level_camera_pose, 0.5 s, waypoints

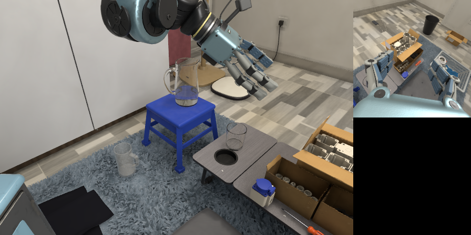R 191 240 493, 79 60 -14, -22 5 -97, 101. Camera 893, -1 57 82, 100 2 0
R548560373579560486478505403101

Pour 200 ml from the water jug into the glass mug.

R539567410582557499495504400091
